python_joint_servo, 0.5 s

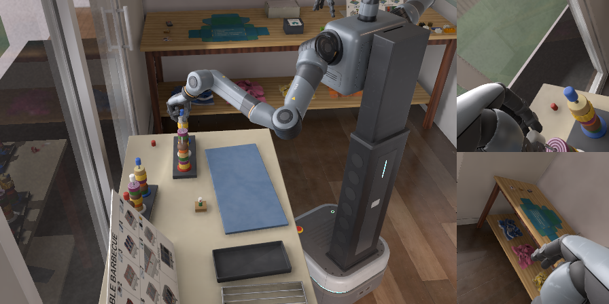R joints 50 92 -32 109 -98 71 -146, 542 -270 393, 0 0 -100, 100 0 0, 96, tips 17 -13 122, 29 106 123, 6 107 125, -18 107 121. L joints -36 47 38 117 47 -66 22, 345 629 199, 0 0 -100, -85 -52 0, 11, tips 17 -34 123, 25 -62 125, 6 -61 124, -13 -42 57. Torso joints 735. Base. Camera -1001 1252 1121, 68 -42 -60, -54 -84 -1
right.servo_j([0.873, 1.605, -0.552, 1.905, -1.713, 1.246, -2.543])
right.gripper.move(0.096)
right.move_thumb(0.017, -0.013, 0.122)
right.move_index(0.029, 0.106, 0.123)
right.move_middle(0.006, 0.107, 0.125)
right.move_ring(-0.018, 0.107, 0.121)
left.servo_j([-0.623, 0.824, 0.655, 2.039, 0.822, -1.157, 0.378])
left.gripper.move(0.011)
left.move_thumb(0.017, -0.034, 0.123)
left.move_index(0.025, -0.062, 0.125)
left.move_middle(0.006, -0.061, 0.124)
left.move_ring(-0.013, -0.042, 0.057)
torso.move(0.735)
base.move(0.000, 0.000, 0.000)

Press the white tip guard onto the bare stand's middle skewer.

left.servo_j([-0.628, 0.810, 0.641, 2.046, 0.806, -1.146, 0.382])
left.gripper.move(0.000)
left.move_thumb(0.019, -0.051, 0.118)
left.move_index(0.024, -0.052, 0.121)
left.move_middle(0.006, -0.052, 0.120)
left.move_ring(-0.013, -0.043, 0.057)
